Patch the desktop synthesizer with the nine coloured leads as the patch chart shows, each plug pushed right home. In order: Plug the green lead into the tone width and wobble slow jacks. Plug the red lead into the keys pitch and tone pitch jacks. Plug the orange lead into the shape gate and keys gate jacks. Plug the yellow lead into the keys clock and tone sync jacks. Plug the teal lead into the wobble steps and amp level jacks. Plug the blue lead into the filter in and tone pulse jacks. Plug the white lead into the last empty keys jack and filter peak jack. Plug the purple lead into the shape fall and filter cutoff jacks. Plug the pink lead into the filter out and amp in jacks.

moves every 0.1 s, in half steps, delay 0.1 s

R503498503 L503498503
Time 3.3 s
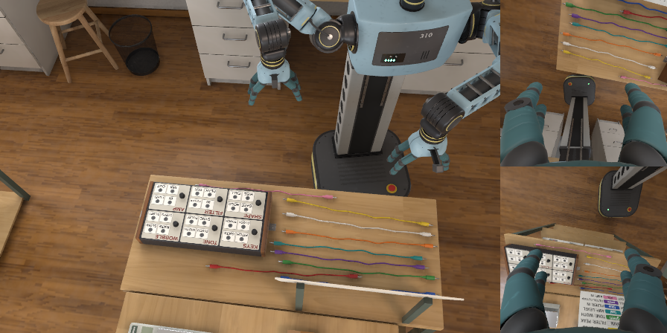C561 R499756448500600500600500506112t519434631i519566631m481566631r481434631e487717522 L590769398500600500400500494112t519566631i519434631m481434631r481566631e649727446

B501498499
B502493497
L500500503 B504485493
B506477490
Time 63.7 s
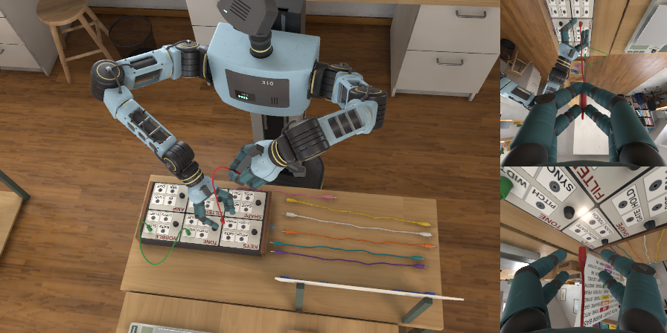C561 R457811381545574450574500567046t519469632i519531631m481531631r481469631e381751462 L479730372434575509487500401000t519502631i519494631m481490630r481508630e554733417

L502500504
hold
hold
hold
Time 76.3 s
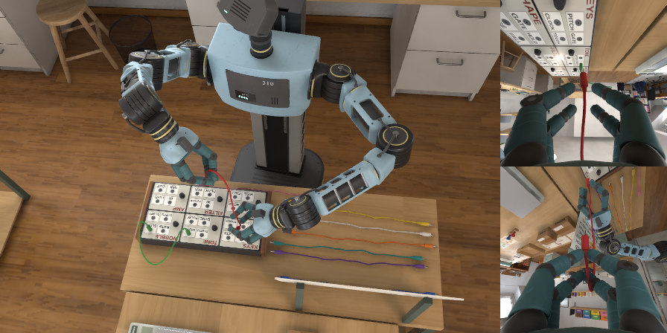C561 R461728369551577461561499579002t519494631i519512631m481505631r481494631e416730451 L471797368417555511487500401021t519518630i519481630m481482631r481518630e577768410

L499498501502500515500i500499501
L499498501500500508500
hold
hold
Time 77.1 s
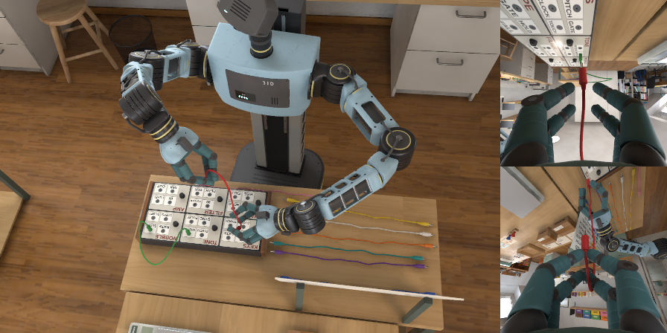C561 R461728369551577461561499579002t519494631i519512631m481505631r481494631e416730451 L471797368413548511487500401024t519520631i519480631m481480631r481520631e578771410

L507500504t500495500i500505500m500505500
L504500504501500496500t500495500i500505500m500505500r500495500
Lt500495500i500505500m500505500r500496500
Lt500495500i500505500m500505500r500496500
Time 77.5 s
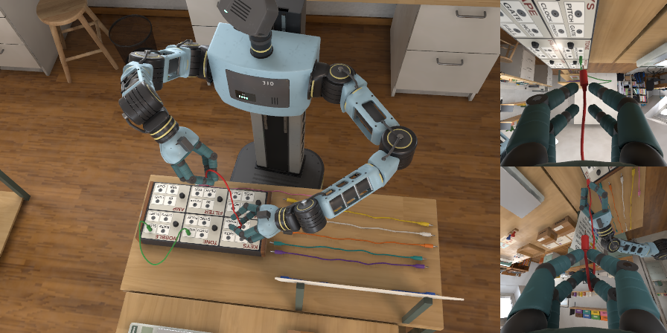C561 R461728369551577461561499579002t519494631i519512631m481505631r481494631e416730451 L472797368414550511487501401009t519512631i519487631m481487631r481513631e579770410

Lt500495500i500505500m500505500r500495500
Lt500495500i500505500m500505500
Lt500499500i500501500m500505500r500495500
Lm500505500r500495500
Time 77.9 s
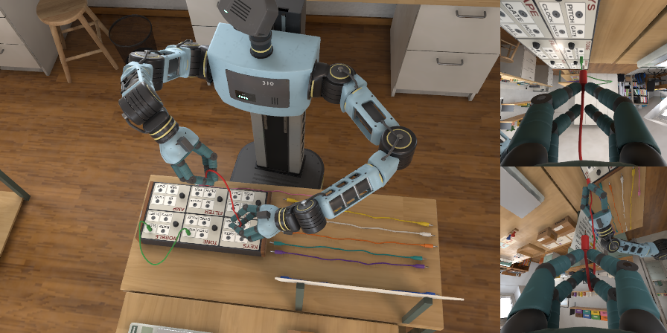C561 R461728369551577461561499579002t519494631i519512631m481505631r481494631e416730451 L472797368414550512487501401003t519509632i519489632m481492631r481509631e579770410

Lt500497499i500504499m500501500r500499500
Lt500493497i500509496m500506497r500495497
Lt500490496i500514494m500510494r500490495
Lt500489495i500516492m500513493r500488493
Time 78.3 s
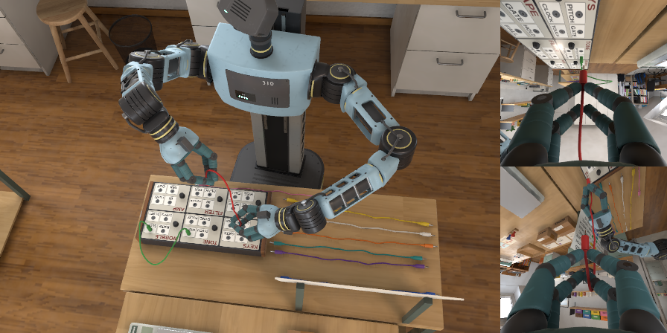C561 R461728369551577461561499579002t519494631i519512631m481505631r481494631e416730451 L472797368414550512487501401002t519508631i519490632m481494631r481507631e579770410

Lt500490496i500516493r500488494
hold
L497498503r500489495
hold
hold
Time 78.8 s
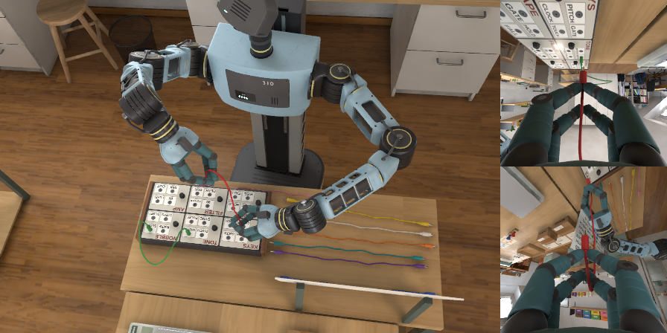C561 R461728369551577461561499579002t519494631i519512631m481505631r481494631e416730451 L472797368414550512487501401000t519507631i519490632m481495630r481506630e579770410

hold
R493512505500508500500 L499500504501494496500
R489526506500518500500 L497504506501486490500
R482546508500528500500 L493506507502478483500e500462506
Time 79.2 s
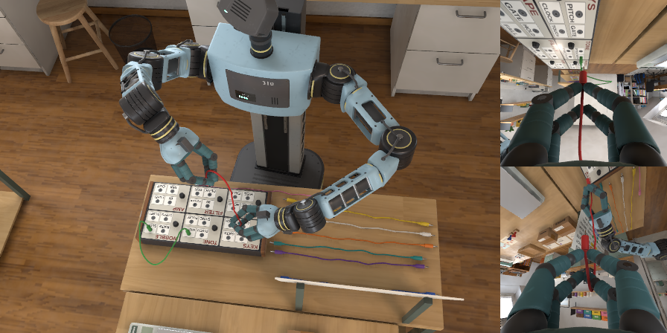C561 R461729369551577460562499578002t519494631i519512631m481505631r481494631e415730452 L472797368414551510489501401000t519507631i519490632m481495630r481506630e579770410

R476560511499536499500 L492510509502470480500
R472572513499540499500e426502543 L492512509503466476500
R472578513499544499500 L492512509504462474500
R474582511500546500500 L492512509506462473500
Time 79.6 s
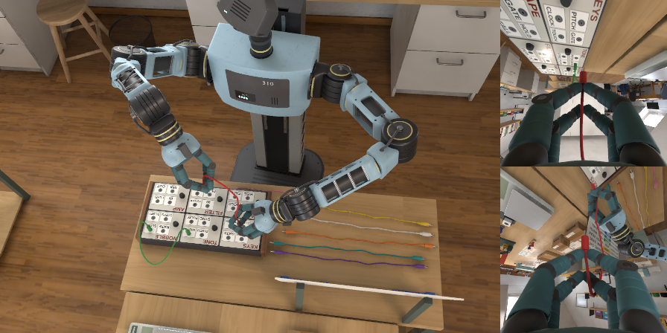C561 R456741370540576449579500561002t519494631i519512631m481505631r481494631e400731459 L470800369421562496508504400000t519507631i519491632m481495630r481506630e579760412

R474584511501546499500 L492512509504462471500
R472582510501546499500e476492532 L493514507504462471500
R472582510500548500500 L493514507504460471500
R472582510500548500500 L493518507504462474500
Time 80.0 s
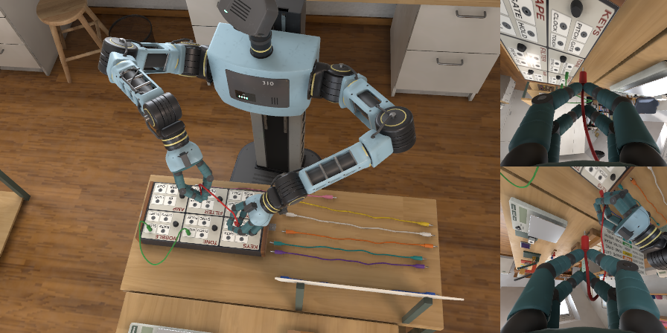C561 R452753371528576441591499541002t519494631i519512631m481505631r481494631e395730464 L469802370432572484527504404000t519507631i519491632m481495630r481506630e575752413

R474582511500548500500 L493526507503466476500
R473582508500548500500 L496544504502474483500
R473582508500548500500e519480506 L497562503501484487500e461492492
R475582507500548500500e527480500 L500568503e479518481
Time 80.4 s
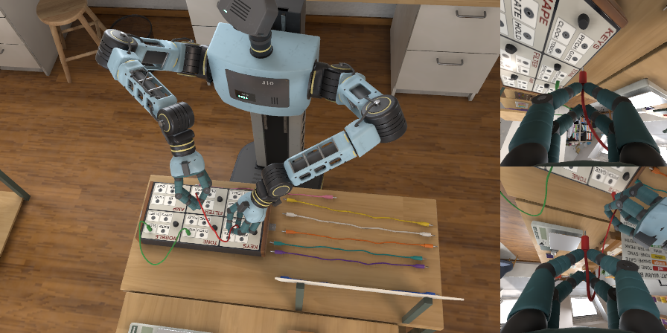C561 R447767372511576435599499515002t519494631i519512631m481505631r481494631e394728468 L468807370446580474544501410000t519507631i519491632m481495630r481506630e566741414

R475582507501548501500e525488490 L501560501e492534479
R475580507500548500500e520500478 L502540504500498500500e498528485
R475580507500548500500
R476576508500544500500
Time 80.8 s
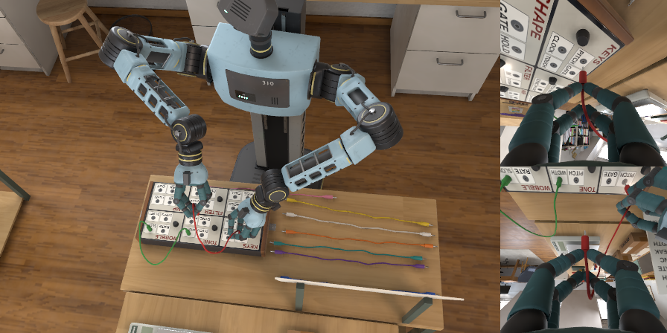C561 R442780372493576435599499488002t519494631i519512631m481505631r481494631e398726467 L469817370448581473546501411000t519507631i519491632m481495630r481506630e564745412

R478568507500540500500e523510469 L500500503
R482554508500532500500e514516470
R487542505500526500500e507518471
R492526503500516500500
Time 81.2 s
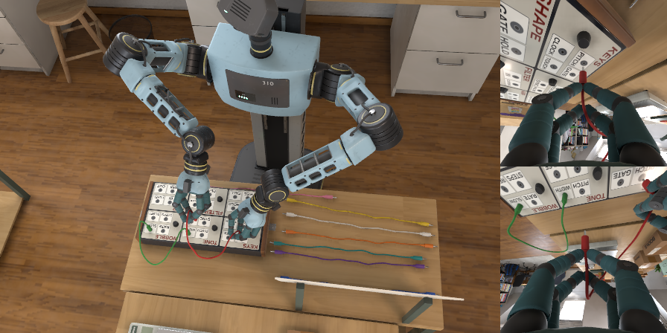C561 R438791373479576438594499467002t519494631i519512631m481505631r481494631e401727463 L469817370448581473547501412000t519507631i519491632m481495630r481506630e564745411

hold
hold
hold
hold
R500498503 L501504501500500497500
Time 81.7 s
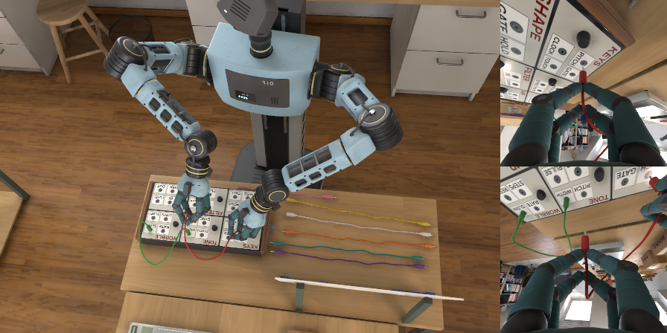C561 R438794373476576439592499462002t519494631i519512631m481505631r481494631e402728460 L469817370448581473547501412000t519507631i519491632m481495630r481506630e564745411

L501508501498500496500
L500514503
L500514503500500497500
L500512503
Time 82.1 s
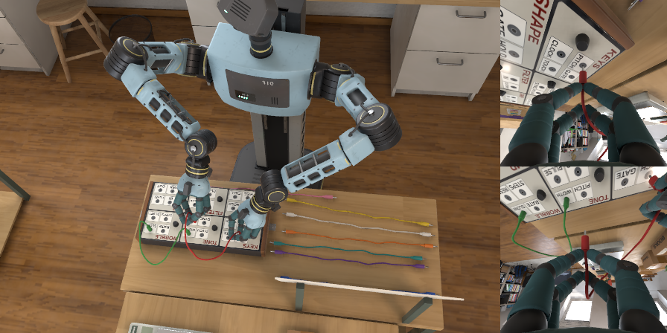C561 R438794373476576439592499462002t519494631i519512631m481505631r481494631e402728460 L469819370449582473547500412000t519507631i519491632m481495630r481506630e563745411

hold
hold
hold
hold
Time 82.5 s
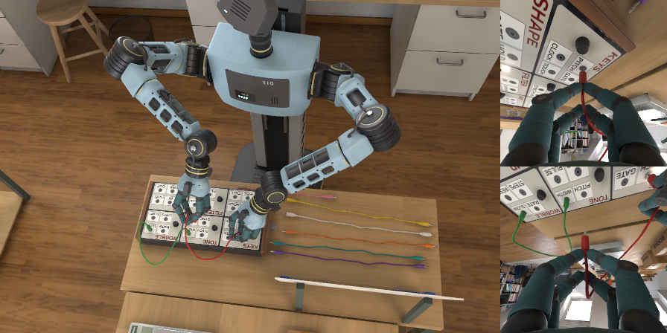C561 R438794373476576439592499462002t519494631i519512631m481505631r481494631e402728460 L469820370449582473547500412000t519507631i519491632m481495630r481506630e563746411

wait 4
L500508500
L500514500e501516493
L499522501e501524490
L499526501t500492496i500514494m500510495r500490495e499526489
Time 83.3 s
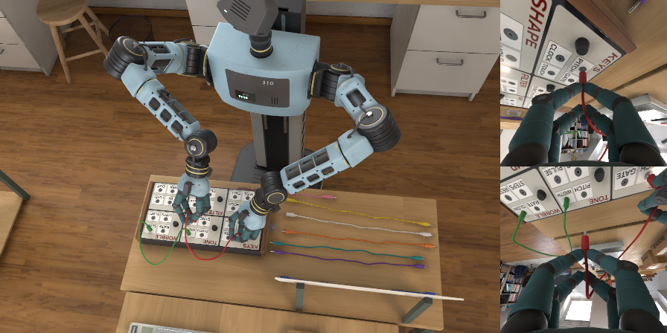C561 R438794373476576439592499462002t519494631i519512631m481505631r481494631e402728460 L469821370449582473547500412000t519507631i519491631m481495630r481506630e563747410

L500526500t500494497i500510496m500506497r500494497e498522490
L500528500
L499526499
hold
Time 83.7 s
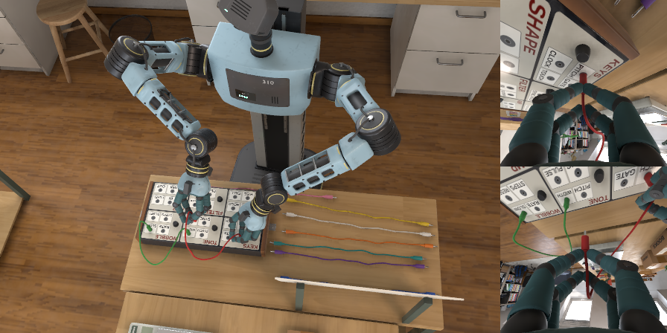C561 R438794374476576439592499462002t519494631i519512631m481505631r481494631e402729460 L469824370449582473547500412000t518505630i519493630m481495630r481507630e563749409

hold
hold
L500504500t500496499
L504490504t500503501i500500499m500499499r500501499
L515468508t501515502i500487501m500486501r500513501
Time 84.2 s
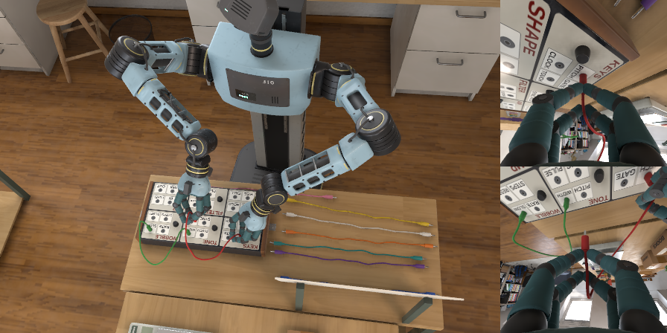C561 R438794373476576439592499462002t519494631i519512631m481505631r481494631e402729460 L469823370450582473547500412000t518505630i519493630m481494630r481507630e563749409

R500502503 L523442513t501524501i500478501m500477501r500522501
R502514504500500500500 L535410521t500521500i500479501m500478501r500521501
R500534506 L542390528
R500560503e490532472 L539372525r500506500
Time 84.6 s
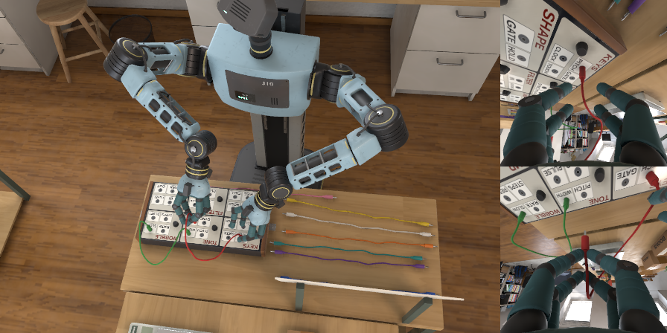C561 R438796373476576440592499462002t519494631i519512631m481505631r481494631e402729460 L474812373449582473547499412040t518529631i519473631m481473631r481528631e571746414

R499578501e488542465 L532366518t500501500
R500588500 L529370510500504497500
R499586501e493548464 L537382504501506496500
R500574503e489550468 L567414501502510491500
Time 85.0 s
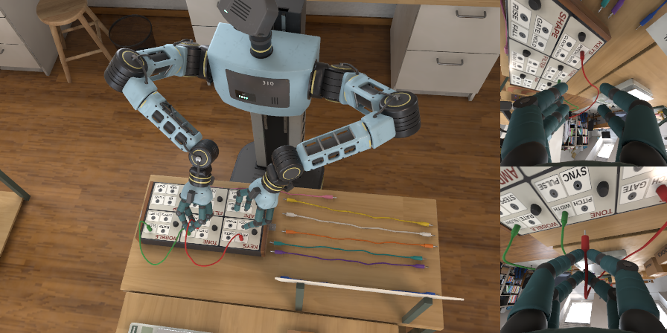C561 R437808373476576440592499462002t519494631i519512631m481505631r481494631e400734456 L479793375450582473546499411043t518530631i519470631m481470631r481530631e576743418

R502558504 L599448498502514489500
R502536504 L623484496504518487500e570532534
L637508492504520484500
L643528492504520484500
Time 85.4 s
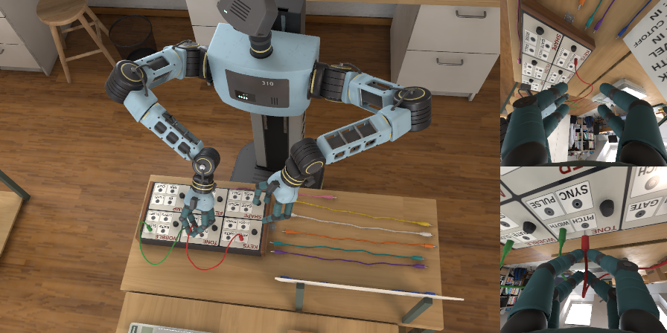C561 R438817373476576440592499462002t519494631i519512631m481505631r481494631e399741451 L497785374453586478538498408043t518530631i519470631m481470631r481530631e588746425

L641538493502520483500
L641544493503520481500
L640546495503520481500
L641548493503520481500
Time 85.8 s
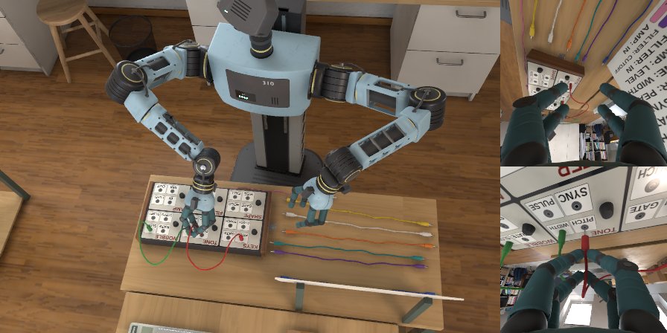C561 R438817373476576440592499462002t519494631i519512631m481505631r481494631e399741451 L521792372458590485527496404043t518530631i519470631m481470631r481530631e599756432

L641548493503520481500
L641548493503520481500
L640548495503520481500
L640548495503520481500
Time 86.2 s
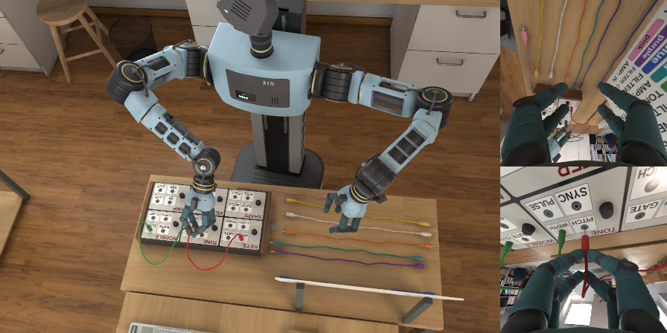C561 R438817373476576440592499462002t519494631i519512631m481505631r481494631e399741451 L541799371464593489517495402043t518530631i519470631m481470631r481530631e604763437

L641546493503520481500
L641546493503520481500
L641546493503520481500
L641548493503518481500
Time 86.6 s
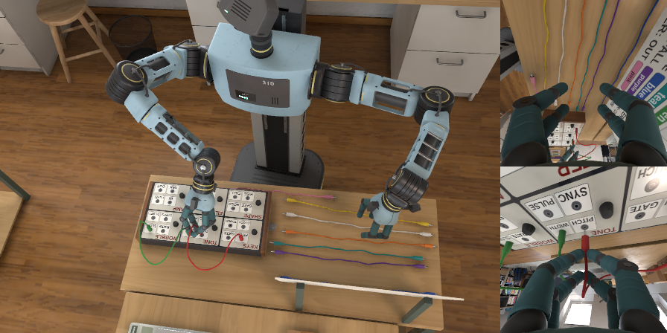C561 R438817373476576440592499462002t519494631i519512631m481505631r481494631e399741451 L564807370472596495505496400043t518530631i519470631m481470631r481530631e608769442

L640548495503518481500
L640546495503520481500
L639546496503520481500
L630552494502518483500
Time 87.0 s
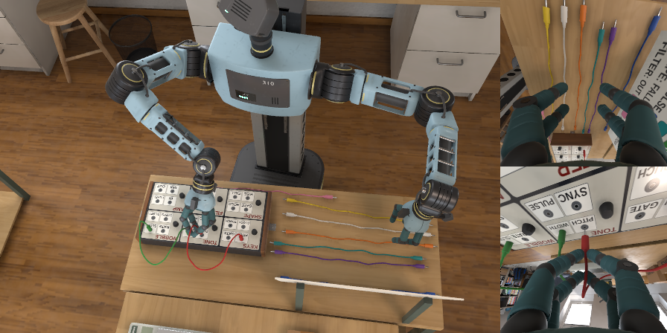C561 R438817373476576440592499462002t519494631i519512631m481505631r481494631e399741451 L587815368480598499494498400043t518530631i519470631m481470631r481530631e609772444

L616560495502514486500
L596572495501510490500
L576580496
L555576496
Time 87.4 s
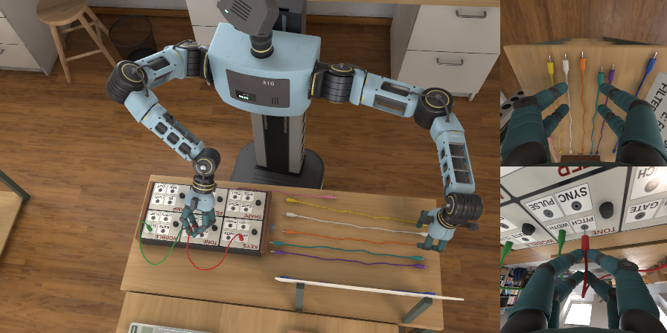C561 R438817373476576440592499462002t519494631i519512631m481505631r481494631e399741451 L607827367486599503486501401043t518530631i519470631m481470631r481530631e609773442

L540564498498500496500
L523542502
hold
hold
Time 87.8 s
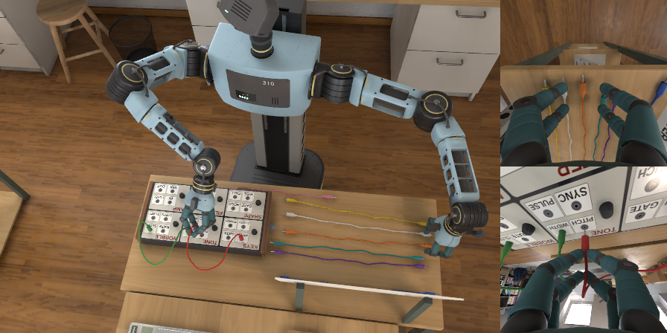C561 R438817373476576440592499462002t519494631i519512631m481505631r481494631e399741451 L612835366487599502486500401043t518530631i519470631m481470631r481530631e608774441

hold
L499498501
hold
R500500503
R500504506497500503500
R500508506496500504500
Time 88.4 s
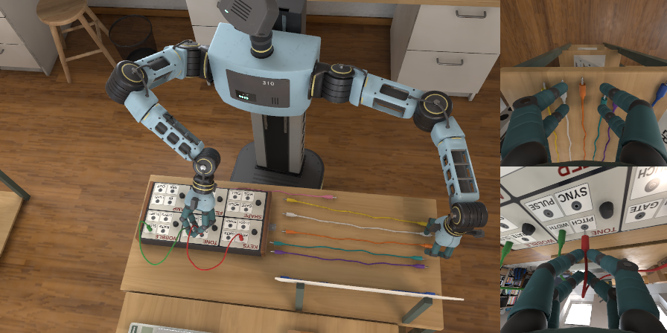C561 R438817373476576440592499462002t519494631i519512631m481505631r481494631e399741451 L612836366487599502486500401043t518530631i519470631m481470631r481530631e608774441

R500512506
R500512503
hold
hold
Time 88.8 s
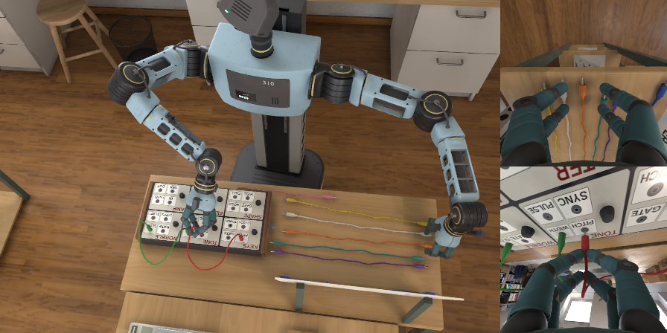C561 R438819373474575438592500462002t519494631i519512631m481505631r481494631e400741450 L612836366488599502486500401043t518530631i519470631m481470631r481530631e608774441

hold
hold
Lt500497502i500502501
hold
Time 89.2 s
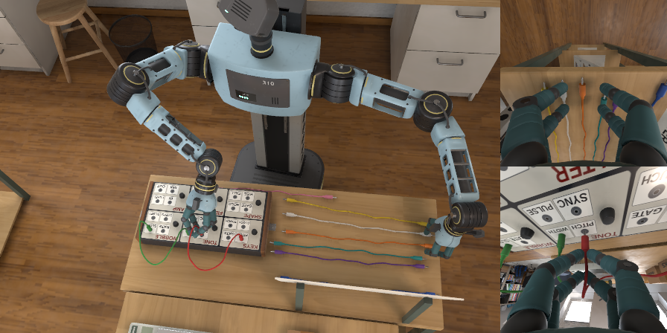C561 R438820373474575438592500462002t519494631i519512631m481505631r481494631e400742450 L612836366488599502486500401043t518530631i519470631m481470631r481530631e608774441

R497500503 Lt500497502i500502501
Lt500494500i500503500
Lt500493500i500504500
Lt500493499i500504500
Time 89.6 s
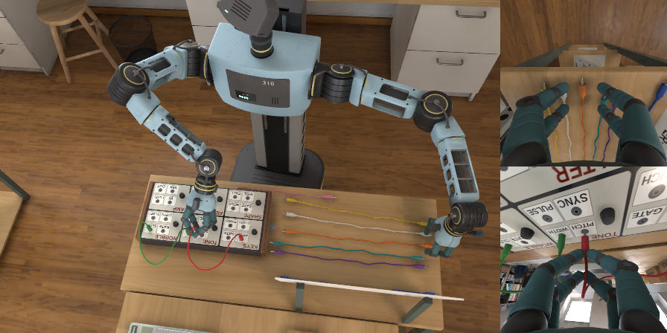C561 R438820373474575438592500462002t519494631i519512631m481505631r481494631e400742450 L612836366487599502486500401037t518526633i519472632m481470631r481530631e608774441

Lt500493499i500504500
Lt500493499i500504500
Lt500494500i500504500
Lt500494499i500504500
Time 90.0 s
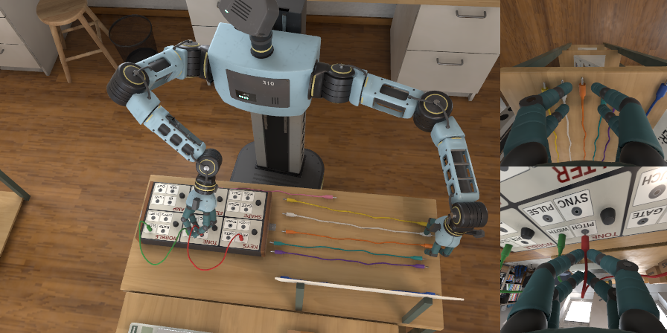C561 R438820373474575438592500462002t519494631i519512631m481505631r481494631e400742450 L612836366487599502486500401022t518516632i519478632m481470631r481530631e608774441

Lt500494499i500504500
Lt500493499i500504500
Lt500494499i500504500
Lt500496499i500505499
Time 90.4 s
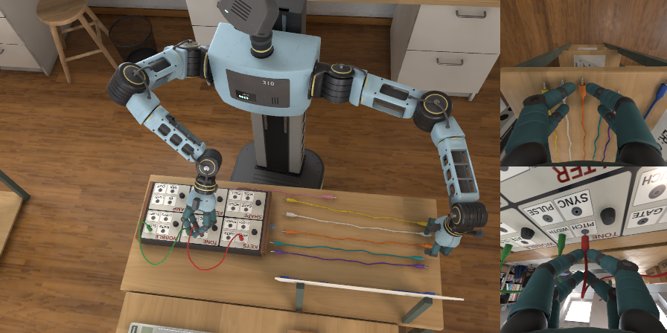C561 R438820373474575438592500462002t519494631i519512631m481505631r481494631e400742450 L612836366488599502486500401012t518509631i519482632m481470631r481530631e608774441

Li500505499
Li500505499
L497496503i500504499
Li500504499
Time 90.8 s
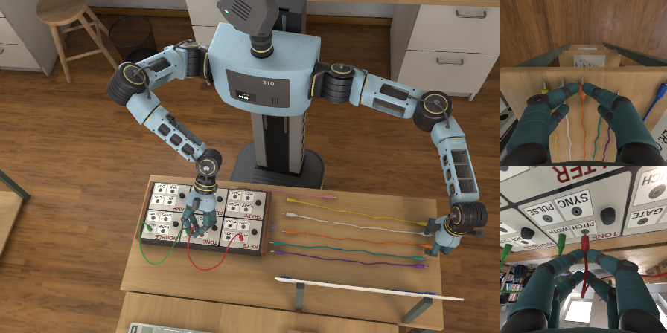C561 R438820373474575438592500462002t519494631i519512631m481505631r481494631e400742450 L612836366488599502486500401003t518506630i519487631m481470631r481530631e608774441

Li500504499
Li500504499
Li500504499
Li500504499
Li500504499
R500504503 L499504504t500498501i500503501m500506500r500495500
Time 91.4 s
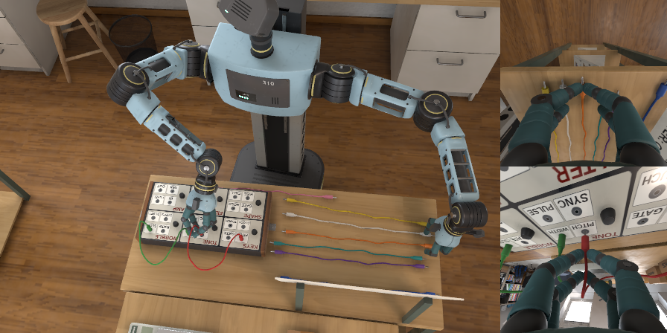C561 R438820373474575438592500462002t519494631i519512631m481505631r481494631e400742450 L612835366488599502486500401000t518506630i519492630m481470631r481530631e608774441

R500510503 L500514508
R499518501 L499522510499498499500i500503501r500495500
R497522500e497520489 L499528507i500504500m500506500r500494500
R497526500e492528488 L499526504m500506500r500494500
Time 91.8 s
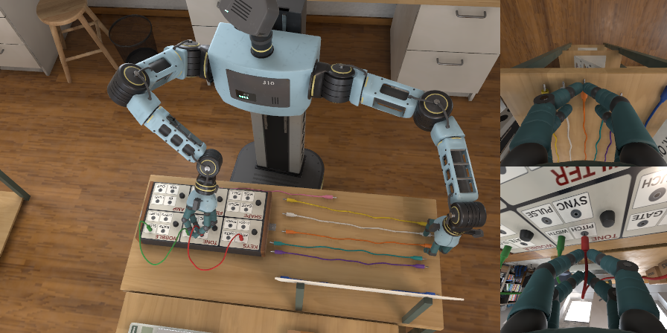C561 R438821374474574438592500462002t519494631i519512631m481505631r481494631e400742450 L612838367488599502486500401000t518506632i519492632m481475631r481525631e608774442

R497528500e490532488 L499522501m500506500r500494500
R496528502e494526489 L499516501m500506500r500494500
R496524499e497520492 Lm500506500r500494500
Rt501507497i500489496m500492496r500508496 Lm500506500r500494500
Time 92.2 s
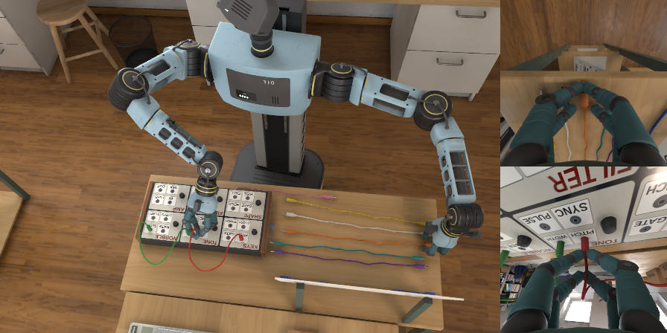C561 R438823373475574438592500462001t518494631i519512631m481505631r481494631e398746448 L612842368488599501487500401000t518505632i519493632m481482631r481518631e608775442

Rt501506498i500491497m500494497r500506497 Lm500506500r500494500
Lm500506500r500494500
Lm500506500r500494500
Lm500506500r500494500
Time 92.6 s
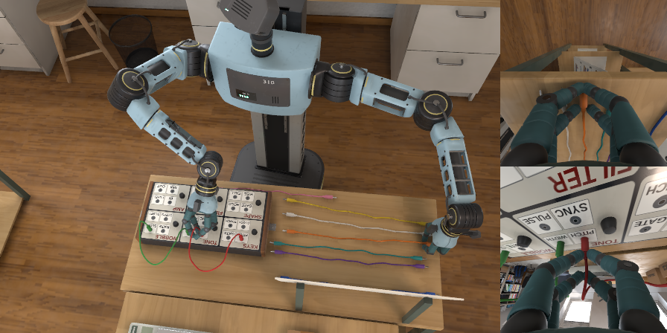C561 R438823373475574438592500462002t518494631i519512631m481506631r481493630e398746448 L612842368488599501487500401000t518504631i519495632m481489632r481511631e608775442

Lt500497499i500504498m500503499r500497499
Lt500494497i500509496m500508496r500493496
Lt500494497i500510495m500509495r500491495
Lt500493497i500512495m500510495r500490495
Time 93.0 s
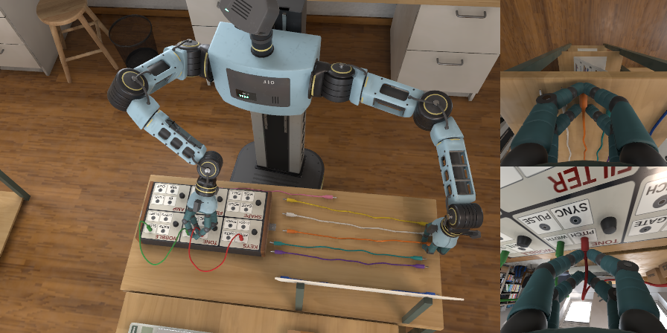C561 R438823373475574438592500462002t518494631i519512631m481506631r481493630e398747448 L612842368488599501487500401000t518504631i519495632m481490632r481510631e608775442

Lt500492496i500513494m500511495r500489495
Li500514493m500512494r500488495
Lt500491496i500515493m500513494
L497500497i500515492r500487494
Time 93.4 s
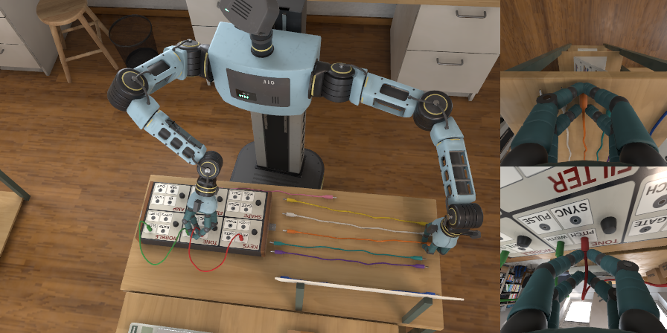C561 R438823373475574438592500462002t518494631i519512631m481506631r481493630e398747448 L612842368488599501487500401000t518504631i519495632m481491631r481509631e608775442

L497502497
hold
hold
R499506501t501505498i500491497r500506497 L500482500
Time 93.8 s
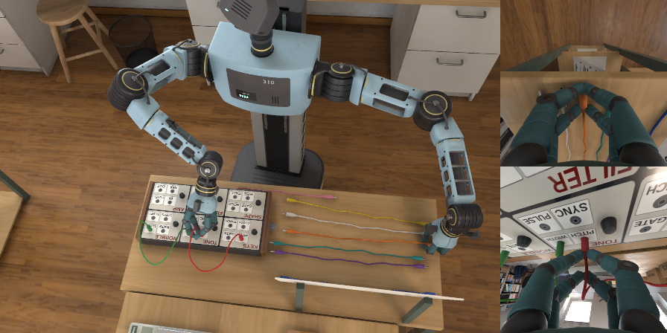C561 R438823373475574438592500462002t518494631i519512631m481506631r481493630e398747448 L612842367488599501487500401000t518503631i519495632m481491631r481509631e608775441

R500492506t501498500i500498499m500501499r500499499 L500462500
R502472513t501485501i500510500m500515501r500486501 L492438503500500503500
R505450524t501477501i500518501m500524501r500477501 L478422507500500506500
R512418538t500479500i500518501m500523501r500478501 L450412514501500511500
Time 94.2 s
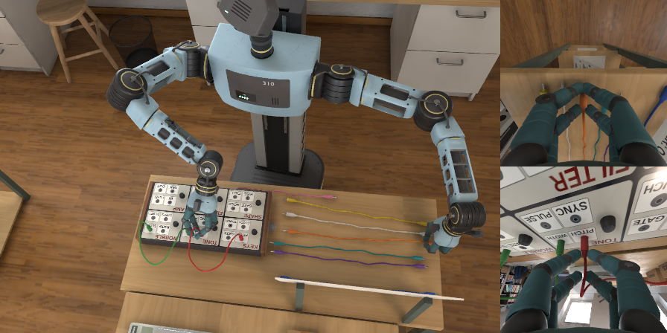C561 R439820374475575439592500462022t519481632i519519631m481516631r481483631e397745450 L611834367487599501487500401000t518504631i519494632m481491631r481509631e609775443

R516398545t500488499i500512500r500486500e492450539 L423408516502500515500
R515382543e494446546 L404406516502500518500
R513376536e495448547 L396406516504502520500
R511374524500498500500e495456544 L393406516504502522500
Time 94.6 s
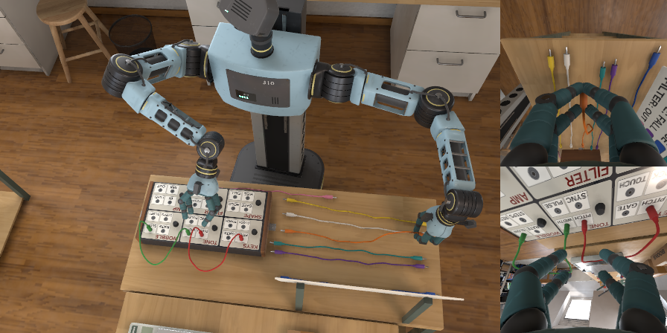C561 R441805380475574438592500462045t519469631i519530631m481531632r481470631e396739455 L600821369480598501487499401000t518504631i519494632m481491631r481509631e610774445

R513380515500494500500e499464537 L393404516504502522500
R523404507500484500500e498476526 L393404516505500524500
R536434505500474500500e496488516 L393406516505500524500
R548466503500462500500e495498506 L392406515505500524500
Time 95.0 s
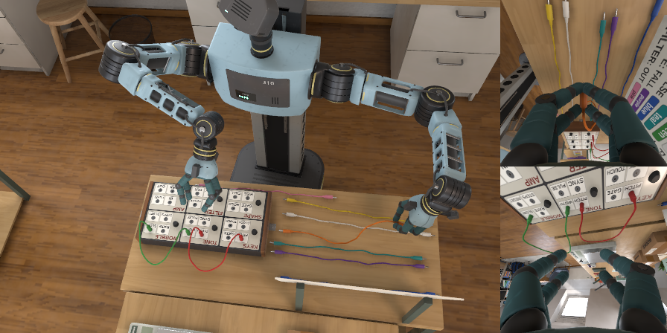C561 R445786383479575437595500469046t519469631i519531631m481531632r481469631e395732462 L581804371467594503487499401000t518504631i519494632m481491631r481509631e609771443

R555484504500456500500 L390406517504500522500
R558494504500454500500 L390404517504502522500
R561498504499452499500 L390404519504502522500
R561500504499452499500 L392404518504502522500e480464474
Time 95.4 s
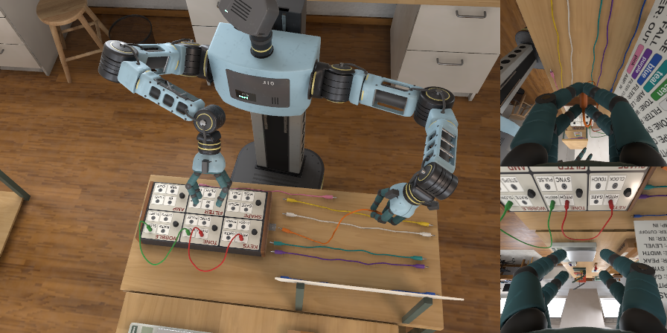C561 R454784383493575434599500490046t519469631i519531631m481531632r481469631e394732462 L565790373457590505487499401000t518504631i519494632m481491631r481509631e607768441

R564498504499450499500 L390404517504500522500e478460474
R564498504499452499500 L390404517504500525500e475456471
R562498503500450497500 L390404517504500525500
R562500503500452497500 L393404516504500525500
